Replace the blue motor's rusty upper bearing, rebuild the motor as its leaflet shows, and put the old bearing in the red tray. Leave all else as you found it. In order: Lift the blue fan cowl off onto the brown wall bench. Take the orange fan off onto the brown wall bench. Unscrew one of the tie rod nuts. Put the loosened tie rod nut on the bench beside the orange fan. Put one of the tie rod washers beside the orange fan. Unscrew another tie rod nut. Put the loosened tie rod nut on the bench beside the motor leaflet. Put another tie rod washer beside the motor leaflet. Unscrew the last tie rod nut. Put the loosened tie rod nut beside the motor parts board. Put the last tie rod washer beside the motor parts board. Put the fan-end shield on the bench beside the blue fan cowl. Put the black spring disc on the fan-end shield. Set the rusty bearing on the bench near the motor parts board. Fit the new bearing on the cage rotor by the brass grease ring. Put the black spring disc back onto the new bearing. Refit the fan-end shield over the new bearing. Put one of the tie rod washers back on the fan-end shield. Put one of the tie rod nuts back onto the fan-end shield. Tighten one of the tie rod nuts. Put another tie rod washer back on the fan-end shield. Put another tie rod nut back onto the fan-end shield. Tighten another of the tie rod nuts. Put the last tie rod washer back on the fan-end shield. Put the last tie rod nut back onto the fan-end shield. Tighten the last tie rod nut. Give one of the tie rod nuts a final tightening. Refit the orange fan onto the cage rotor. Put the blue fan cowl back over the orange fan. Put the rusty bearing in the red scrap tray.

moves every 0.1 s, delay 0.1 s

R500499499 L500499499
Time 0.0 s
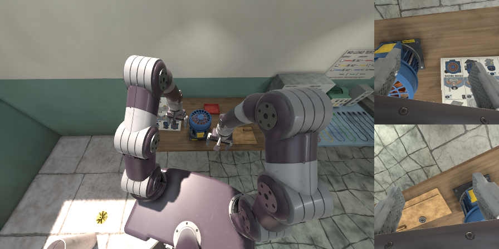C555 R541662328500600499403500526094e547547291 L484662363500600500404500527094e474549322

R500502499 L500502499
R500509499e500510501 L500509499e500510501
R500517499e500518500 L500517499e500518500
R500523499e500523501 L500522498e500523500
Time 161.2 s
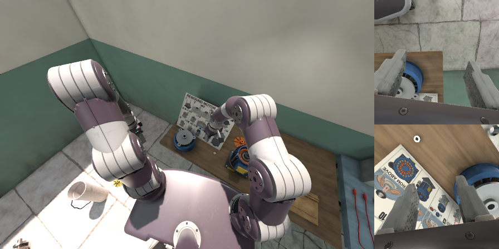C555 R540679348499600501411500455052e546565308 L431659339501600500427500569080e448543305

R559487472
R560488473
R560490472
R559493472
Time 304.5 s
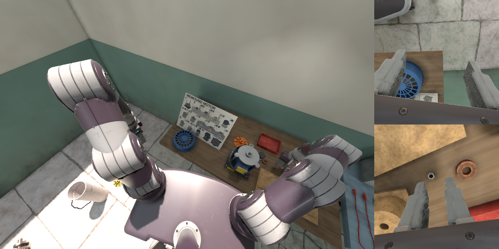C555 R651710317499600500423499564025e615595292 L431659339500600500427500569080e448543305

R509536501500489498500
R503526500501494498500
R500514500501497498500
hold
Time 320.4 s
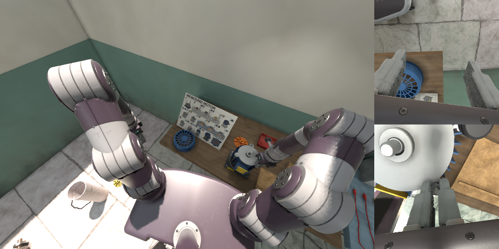C555 R602683309500600500600500505012e586561290 L431659339500600500427500569080e448543305

R500500499500500500509
hold
hold
R500499499500499500500
R500499499500484500500
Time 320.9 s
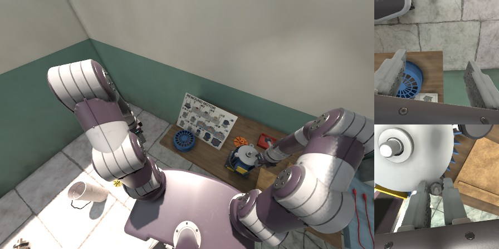C555 R602683309500600500600500504021e586561290 L431659339500600500427500569080e448543305

R500499499500461500500
R500499499500446500500
R500499499500442500500
R500500499500442500500
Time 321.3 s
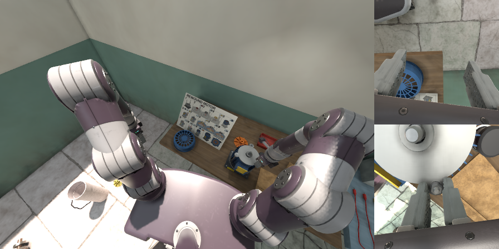C555 R602683309500600500586500550021e586561290 L431659339500600500427500569080e448543305

R500500499500442500500
R500499499500441500500
R499499499500441500500
R499499499500441500500
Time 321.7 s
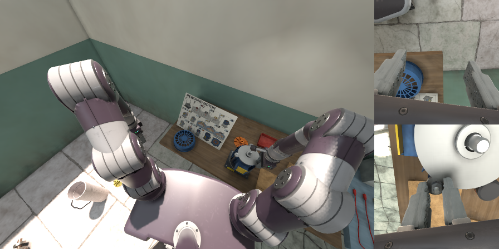C555 R602683309500600500517500599021e586561290 L431659339500600500427500569080e448543305

R500500499500442500500
R500500499500442499500
R500499499500441499500
R500499499500441500500
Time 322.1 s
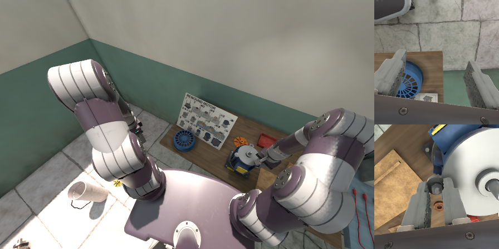C555 R602683309500600500436500577021e586561290 L431659339500600500427500569080e448543305

R500499499499441500500
R500499499499442500500
R500499500500441500500
R500500499500441500500
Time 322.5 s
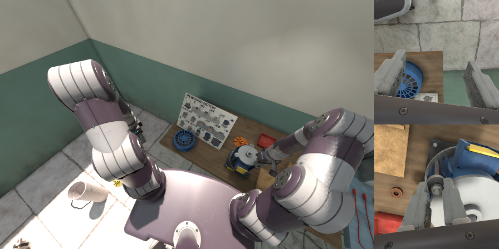C555 R602683309500600500400500500021e586561290 L431659339500600500427500569080e448543305

R500500499500442499500
R500499499500442499500
R500499499500441500500
R500499499500441500500
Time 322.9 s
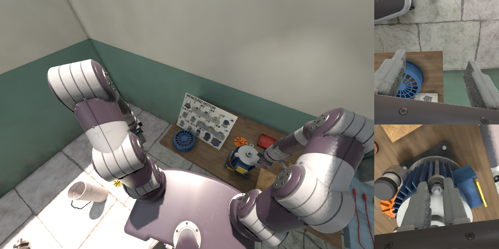C555 R602683309500600500436500423021e586561290 L431659339500600500427500569080e448543305

R500500499500442500500
R500499499500442500500
R500499499500441500500
R500499499500456500500
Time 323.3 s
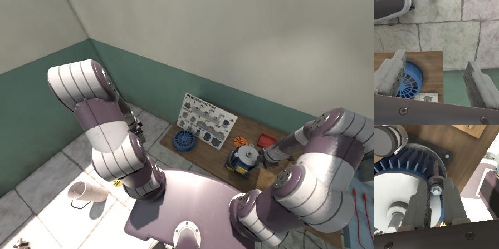C555 R602683309500600500517500401021e586561290 L431659339500600500427500569080e448543305

R500500499501480500500
hold
R500499499
R500499499500501500479
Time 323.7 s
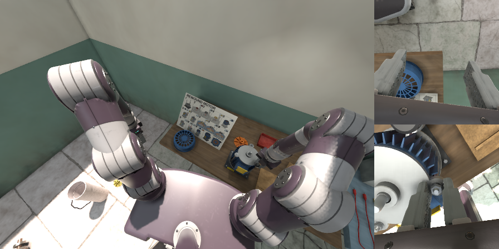C555 R602683309500600500555500416021e586561290 L431659339500600500427500569080e448543305

hold
hold
R500499499
hold
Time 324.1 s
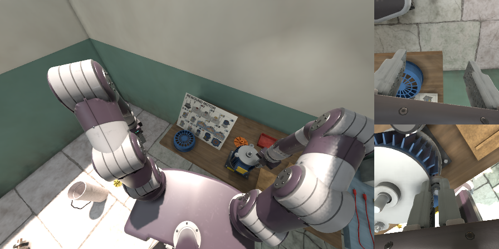C555 R602683309500600500554500416012e586561290 L431659339500600500427500569080e448543305

R500499499500515500500
R500499499500538500500
R500499499500554500500
R500499499500558500500
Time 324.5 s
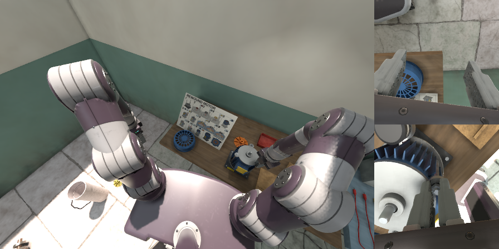C555 R602683309500600500520500402012e586561290 L431659339500600500427500569080e448543305

R500499499500558500500
R500499499500559500500
R500499499500559500500
R500499499501559500500
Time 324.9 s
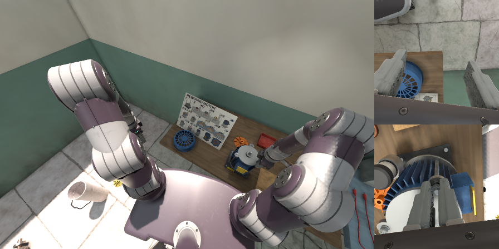C555 R602683309500600500438500422012e586561290 L431659339500600500427500569080e448543305

R500499499501558500500
R500499499501558500500
R500499499500559500500
R500499499500559500500
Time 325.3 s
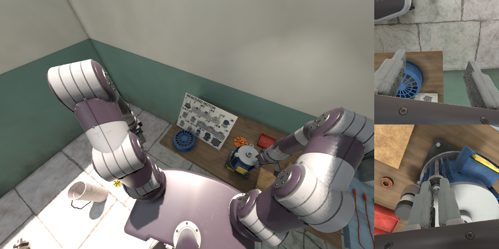C555 R602683309500600500400500497012e586561290 L431659339500600500427500569080e448543305

R500499499501558500500
R500499499501558500500
R500499499501559500500
R500499499501559500500
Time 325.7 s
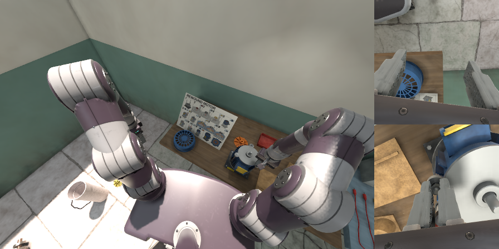C555 R602683309500600500433500575012e586561290 L431659339500600500427500569080e448543305

R500499499501559500500
R500499499501558500500
R500499499501558500500
R500499499501559500500
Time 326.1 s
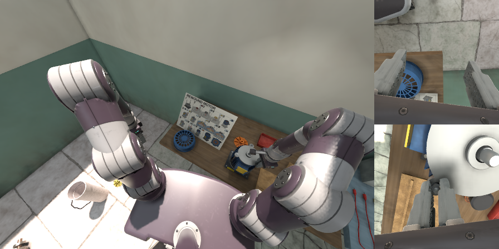C555 R602683309500600500514500599012e586561290 L431659339500600500427500569080e448543305

R500499499501559501500
R500499499501558501500
R500500499501559500500
R500500499500559500500
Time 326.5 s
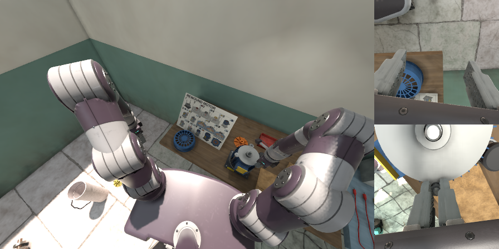C555 R601683309500600500585500553012e586561290 L431659339500600500427500569080e448543305

R500499499500544500500
R500499499500520500500
hold
hold
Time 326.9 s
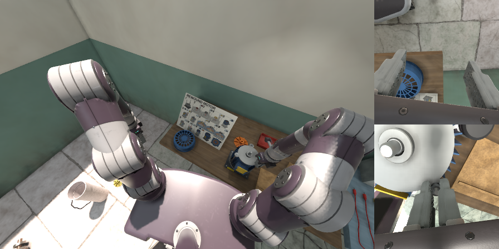C555 R601683309500600500600500505012e586561290 L431659339500600500427500569080e448543305

R500499499500500500514
R500499499500500500509
hold
hold
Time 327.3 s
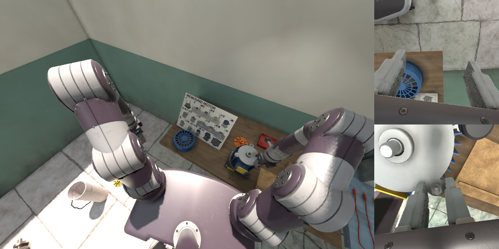C555 R602683309500600500600500505021e586561290 L431659339500600500427500569080e448543305

R500500499500494500500
R500500499500474500500
R500499499500453500500
R500499499500443500500
